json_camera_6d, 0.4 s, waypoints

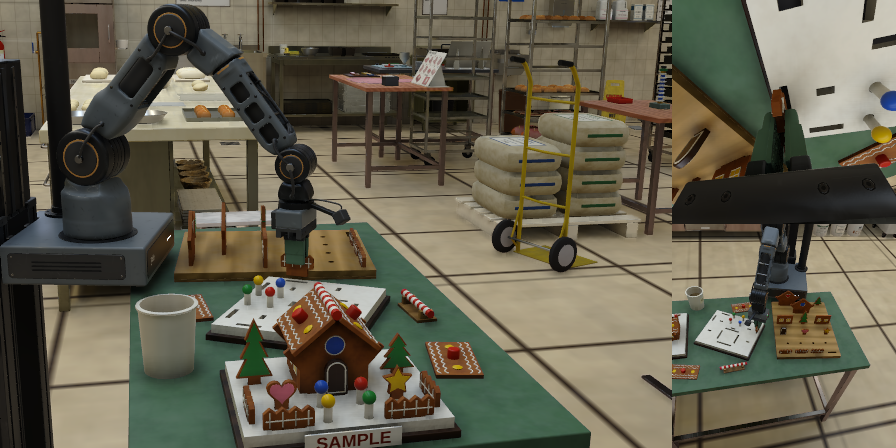R -78 66 1696, -1 97 25, -29 24 -93, 7. Base. Camera 559, 1 -97 -25
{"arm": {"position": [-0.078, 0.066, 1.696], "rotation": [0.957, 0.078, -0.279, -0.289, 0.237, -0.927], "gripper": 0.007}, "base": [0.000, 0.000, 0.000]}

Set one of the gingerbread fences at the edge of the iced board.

{"arm": {"position": [-0.079, 0.071, 1.696], "rotation": [0.960, 0.078, -0.270, -0.281, 0.230, -0.932], "gripper": 0.005}, "base": [0.000, 0.000, 0.000]}
